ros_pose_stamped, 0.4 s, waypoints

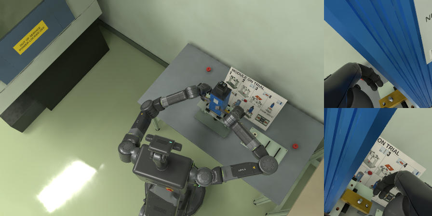R 465 -291 281, 3 8 -100, 93 -38 0, 40, tips 15 19 124, 23 74 125, 6 74 125, -10 40 66, -21 39 59. L 543 -93 284, -4 -9 -100, -94 34 1, 40, tips 15 -19 124, 24 -74 126, 7 -74 126, -10 -40 66, -21 -39 60. Base. Camera -226 -245 2026, 32 21 -92, 32 -94 -10
right_pose: {position: {x: 0.4653, y: -0.2912, z: 0.2809}, orientation: {x: -0.829, y: -0.558, z: -0.033, w: 0.024}}
right_gripper: {position: 0.0396}
right_thumb: {thumb_x: 0.0150, thumb_y: 0.0193, thumb_z: 0.1244}
right_index: {index_x: 0.0234, index_y: 0.0736, index_z: 0.1255}
right_middle: {middle_x: 0.0065, middle_y: 0.0740, middle_z: 0.1251}
right_ring: {ring_x: -0.0098, ring_y: 0.0403, ring_z: 0.0656}
right_little: {little_x: -0.0210, little_y: 0.0389, little_z: 0.0593}
left_pose: {position: {x: 0.5430, y: -0.0931, z: 0.2837}, orientation: {x: 0.575, y: -0.817, z: 0.025, w: 0.040}}
left_gripper: {position: 0.0403}
left_thumb: {thumb_x: 0.0153, thumb_y: -0.0189, thumb_z: 0.1243}
left_index: {index_x: 0.0242, index_y: -0.0741, index_z: 0.1255}
left_middle: {middle_x: 0.0068, middle_y: -0.0743, middle_z: 0.1257}
left_ring: {ring_x: -0.0097, ring_y: -0.0403, ring_z: 0.0664}
left_little: {little_x: -0.0211, little_y: -0.0387, little_z: 0.0599}
base: {forward: 0.0000, left: 0.0000, turn_left: 0.000}

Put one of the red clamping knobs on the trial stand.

right_pose: {position: {x: 0.4411, y: -0.3292, z: 0.2703}, orientation: {x: -0.848, y: -0.527, z: -0.051, w: -0.006}}
right_thumb: {thumb_x: 0.0151, thumb_y: 0.0193, thumb_z: 0.1244}
right_index: {index_x: 0.0234, index_y: 0.0731, index_z: 0.1253}
right_middle: {middle_x: 0.0064, middle_y: 0.0736, middle_z: 0.1253}
right_ring: {ring_x: -0.0099, ring_y: 0.0404, ring_z: 0.0649}
right_little: {little_x: -0.0213, little_y: 0.0396, little_z: 0.0587}
left_pose: {position: {x: 0.5422, y: -0.0914, z: 0.2905}, orientation: {x: 0.574, y: -0.817, z: 0.029, w: 0.037}}
left_gripper: {position: 0.0402}
left_thumb: {thumb_x: 0.0154, thumb_y: -0.0188, thumb_z: 0.1243}
left_index: {index_x: 0.0241, index_y: -0.0741, index_z: 0.1255}
left_middle: {middle_x: 0.0068, middle_y: -0.0744, middle_z: 0.1257}
left_ring: {ring_x: -0.0097, ring_y: -0.0404, ring_z: 0.0664}
left_little: {little_x: -0.0209, little_y: -0.0386, little_z: 0.0600}
